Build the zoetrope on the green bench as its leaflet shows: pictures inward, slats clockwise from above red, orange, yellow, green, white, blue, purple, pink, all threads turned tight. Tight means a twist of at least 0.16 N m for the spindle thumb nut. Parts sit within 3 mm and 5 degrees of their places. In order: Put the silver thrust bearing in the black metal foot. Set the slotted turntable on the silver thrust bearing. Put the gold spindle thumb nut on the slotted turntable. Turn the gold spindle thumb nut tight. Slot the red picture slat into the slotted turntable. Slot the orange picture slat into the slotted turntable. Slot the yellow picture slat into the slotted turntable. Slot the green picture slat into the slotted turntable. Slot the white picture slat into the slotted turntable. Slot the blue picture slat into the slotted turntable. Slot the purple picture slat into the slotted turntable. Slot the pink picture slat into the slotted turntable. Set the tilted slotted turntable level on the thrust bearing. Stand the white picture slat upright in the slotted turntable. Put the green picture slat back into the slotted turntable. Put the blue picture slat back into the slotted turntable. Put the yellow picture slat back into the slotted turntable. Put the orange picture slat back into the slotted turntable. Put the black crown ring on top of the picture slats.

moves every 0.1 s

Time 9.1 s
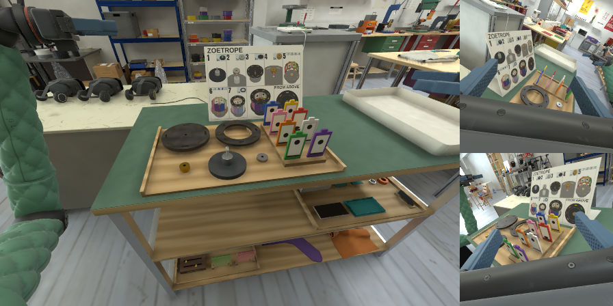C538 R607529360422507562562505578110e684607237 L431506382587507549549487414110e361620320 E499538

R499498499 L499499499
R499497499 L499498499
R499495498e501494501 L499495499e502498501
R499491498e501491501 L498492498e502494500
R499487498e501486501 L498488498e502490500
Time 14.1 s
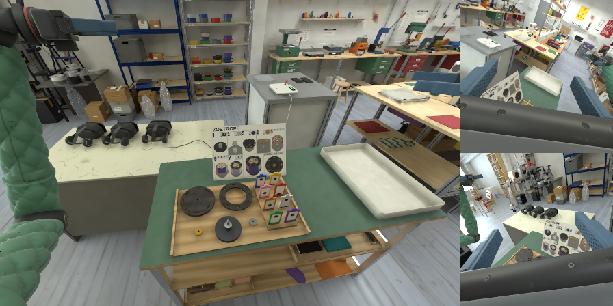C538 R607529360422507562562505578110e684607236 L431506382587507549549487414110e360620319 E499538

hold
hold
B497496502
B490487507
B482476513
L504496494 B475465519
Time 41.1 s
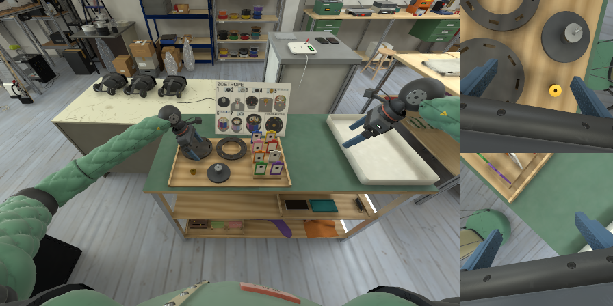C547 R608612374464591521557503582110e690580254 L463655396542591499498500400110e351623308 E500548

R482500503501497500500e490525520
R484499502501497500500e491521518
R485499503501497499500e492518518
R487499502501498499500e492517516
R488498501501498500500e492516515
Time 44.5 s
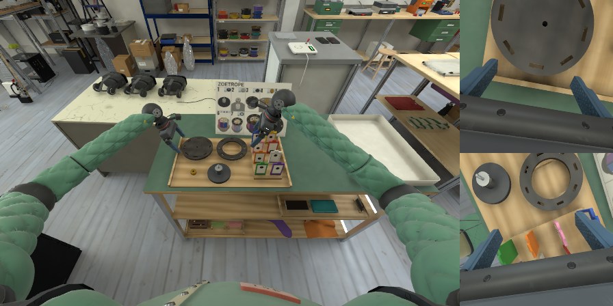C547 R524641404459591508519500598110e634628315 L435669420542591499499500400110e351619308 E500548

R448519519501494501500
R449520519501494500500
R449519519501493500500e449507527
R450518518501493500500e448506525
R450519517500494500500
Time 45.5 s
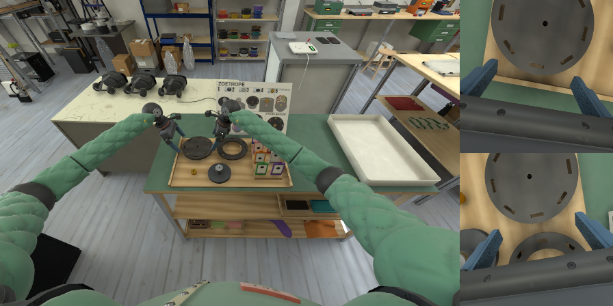C548 R477665420458591499499500600110e593633334 L435669420542591499499500400110e352619308 E500548

R495511499
hold
hold
hold
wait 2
R503499500
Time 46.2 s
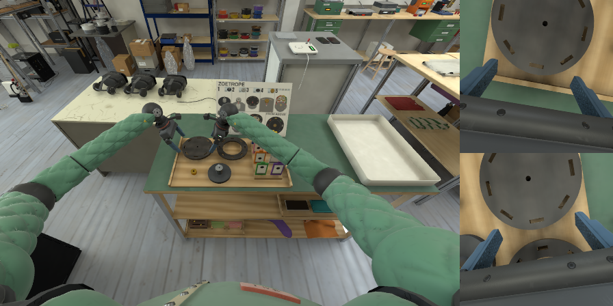C548 R475669420458591500499500600110e591634334 L435669420542591499499500400110e352619308 E500548

hold
hold
hold
R501506498e490504499 L502506499
R500514498 L502514499
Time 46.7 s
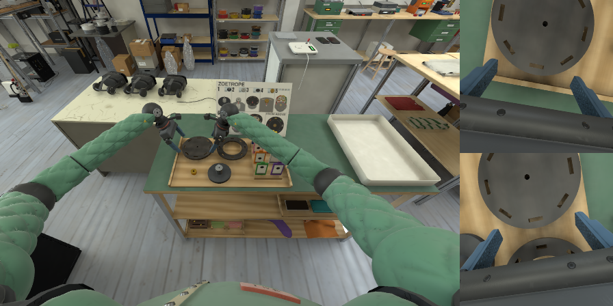C547 R475670420458591500499500600110e591635334 L435670420542591499499500400110e352620308 E500548

R499519498 L502519499
R499518499 L503517499
R497512499 L505512499
R496505499 L507505499
R497499499
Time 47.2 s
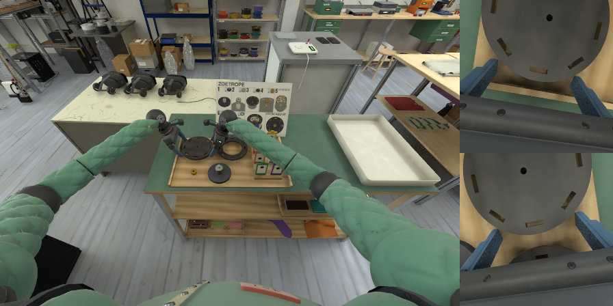C548 R474678420458591500500500600110e589638332 L437678420542591499499500400110e354623308 E500548

hold
hold
R499498499 L502498499
R497498499 L504498499
R495498499 L506498499
L507499499
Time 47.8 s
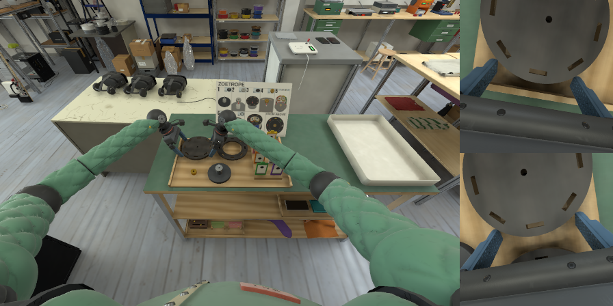C547 R473678420458591500500500600110e588637332 L437678420541591499499500400110e354622308 E500548

R495497498 L508497498
R495494498 L508494498
R495487498 L507488498
R495478499 L507480499
R495470498 L507471499
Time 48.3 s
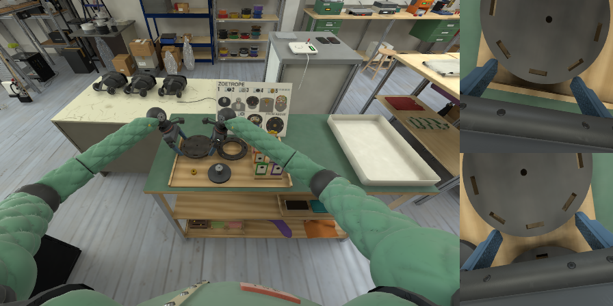C548 R473674420459591500499500600110e589636333 L437674420541591500500500400110e353621309 E500548

R495465498 L508464498
R497463495 L510463495
R501464490 L513465491
R508472482 L520471482
R517482472 L527481472
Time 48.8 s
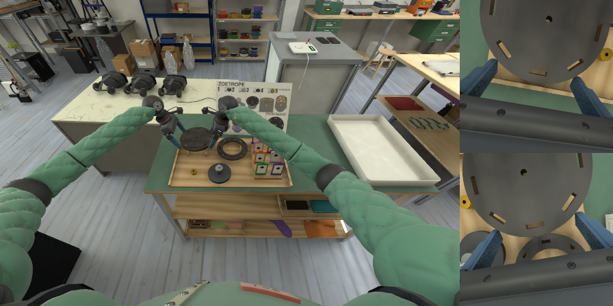C548 R476658417459591500500500600110e594631336 L440658417540591500500500400110e350616309 E500548

R523492464 L532492464500500498500
R526496462 L533496462
R527498462 L532498462
R527499462 L530499463
R528499463 L529499463
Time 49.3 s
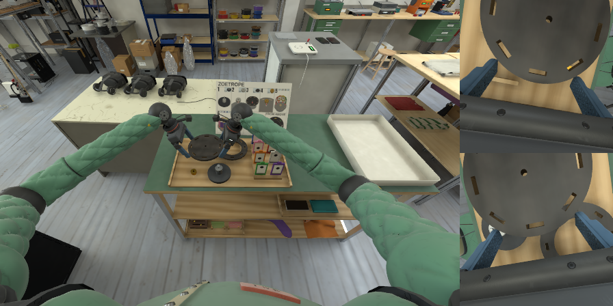C547 R490656399458591501500499600110e612634325 L453656399541591500500500400110e347618305 E500548

R529499463 L528498463
R529499464 L527499464
R526500467 L526499467
R518502473 L524501474
R509506482 L519505482
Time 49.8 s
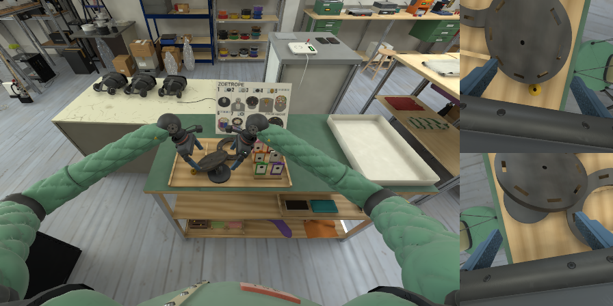C547 R502656383458591501500499600110e627636314 L466657383542591500500500400110e348622302 E500548

R502508490 L513508490
R498511496 L508511496
R497509498 L505508498
hold
L501499498
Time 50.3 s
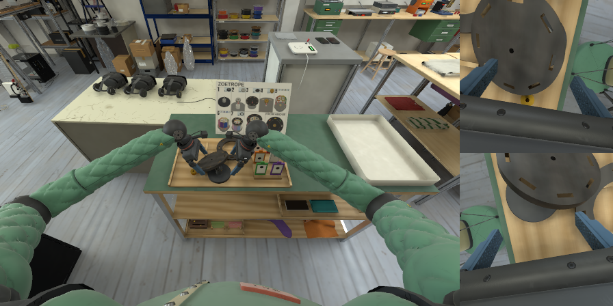C547 R502661380458591500500500600110e628637311 L471661380542591500499500400110e350625301 E500548

hold
hold
R504496505497496498460 L498500499496495501500
R506495513493491496460 L494501500492490501500
R508493518490487495460 L491502500489487500500
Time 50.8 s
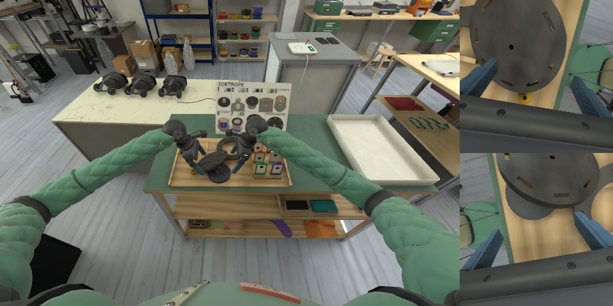C547 R503660383460592494494504600098e626635316 L469661381542591498506495400110e350625302 E500548

R508492519489486494465 L490502499488486500500
R507492518490486494500 L490502499488486499500
R504493518490486493500 L491501498488486498500
R502495518490486493500 L492501498488486497500
R497497519491486492500e467475537 L492501499488486497500
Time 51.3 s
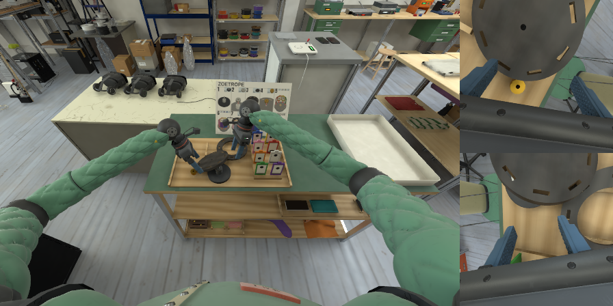C547 R505657393476591468471525592063e616626331 L464663380546588489530473409110e348626298 E500548

R492500519491486492500e467464542 L492502499488486496500
R488501520492486492500e463456545 L493501499489486495500
R485503520492486492500e457455543 L494503499489487495500
R483504520492486491500e449456540 L496506498490487495500
R485506517494488492500e451463532 L501509496493491496500
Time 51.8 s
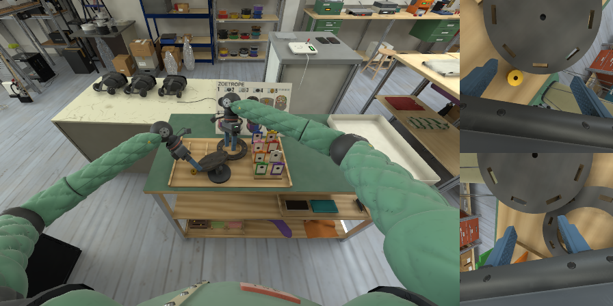C547 R499660403500587450454545577063e598605351 L461665380557581484547452426110e347628293 E500548

R489508511496491493500e457472523 L505510495497495498500
R496510503498494496500e471480515 L508510495499498499500
R502511497499497498500e484485509 L508509495
R505512494e492491505 L506506496
R504511493e493496503
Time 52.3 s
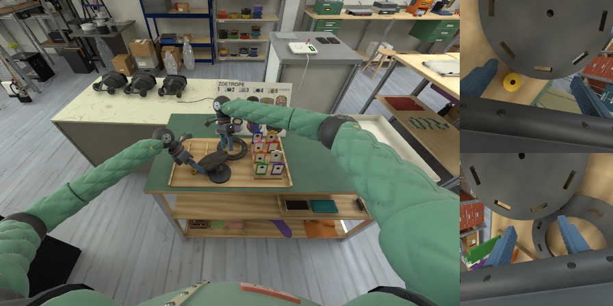C547 R497666405511584446450551570063e589594358 L463671378559579484550448430110e349631291 E500548

R502506495e493500501
hold
hold
hold
R500499498 L502498500
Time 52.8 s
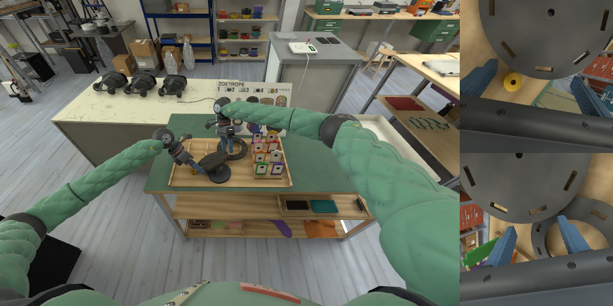C547 R497668405511584447450551570063e590593358 L463671378559579484550449430110e349631290 E500548

R499499497 L504498501
R498500496 L505498501
R498500496 L504499501
hold
hold
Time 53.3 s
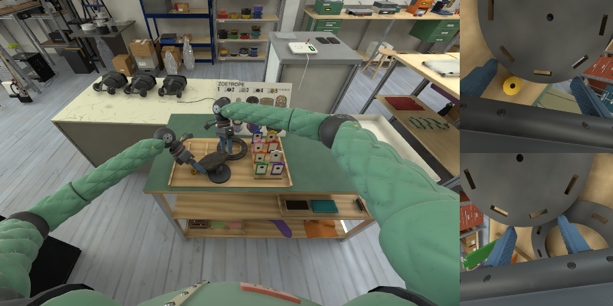C547 R496668404511584447450551570063e589594358 L464671379559579484550449430110e349632292 E500548

R499498497 L502498500
R498498496 L504498501
R497499496 L505498502
R496499495
L506497503
R496497494 L506495503
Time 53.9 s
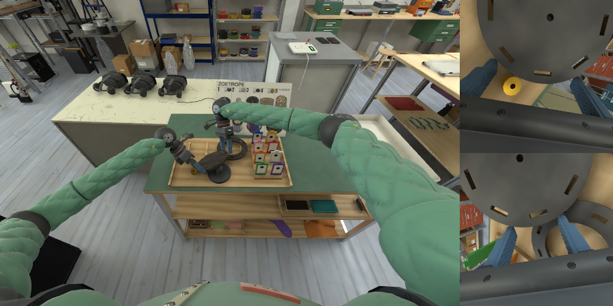C547 R496668404512584447451551570063e589593358 L464671379558579483549448430110e350632292 E500548

R496495494 L506492503
R496493493502501505500 L505489503504499502500
R496491492505501508500 L506486501508498505500
R497488492508500510500 L507484501510498507500
R497486492509500511500 L507483501511499508500
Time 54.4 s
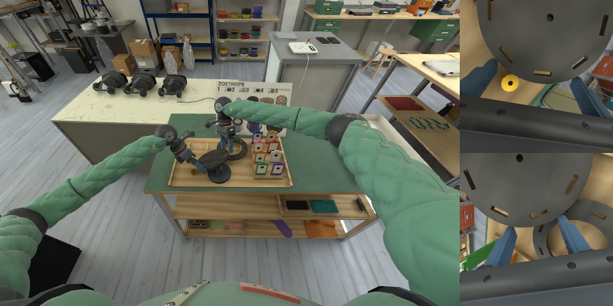C548 R496664403506589454447542574064e596592356 L465667379552585489553458427110e349629294 E500548

R496487492509500512500 L507482502512499509500
R496488492509500513500 L507482502512499509500
R496488492509500513500 L507482501512499509500
R498487490509500513500 L508482499512499509500
R501489485509500513500 L511484495512500508500
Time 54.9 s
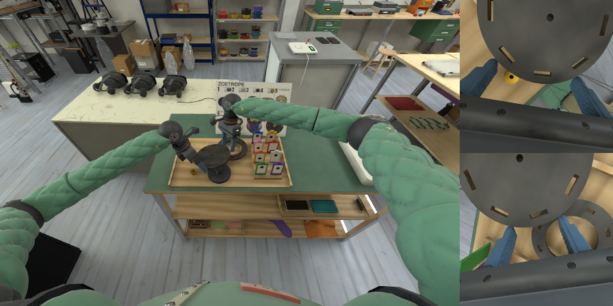C547 R497658402489595471442517579064e611591352 L465660378535594505559483421110e347624298 E500548

R504491481508500512500 L515487490511500507500
R507495477506499510500 L518491486509500505500
R508498476503499507500 L520495485507500503500
R506503479501499505500 L517500487504500501500
R502506484500499504500 L514504492503500500500
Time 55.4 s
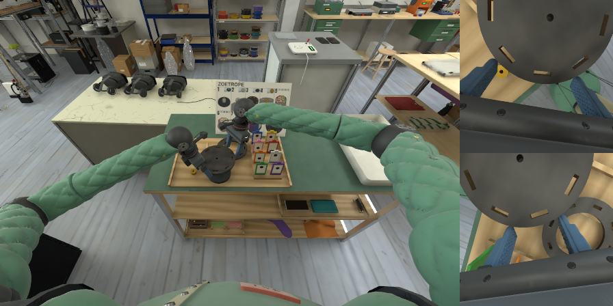C547 R502657395478596482441501580064e625593344 L470657371524596516560499420110e349625301 E500548

R498509488 L510508497
R496509492499499503500 L507508500
R494507493 L506504502
L506500502502500498500
hold
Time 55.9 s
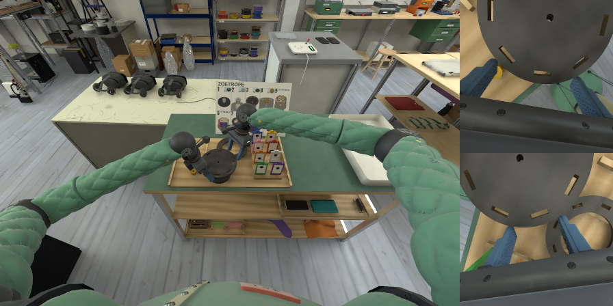C547 R504661393477596483441500580064e627595342 L472661369523596517560500420110e350627299 E500548

hold
hold
R495500494 L506498502
R494501493 L505500502
R494505493 L505503502
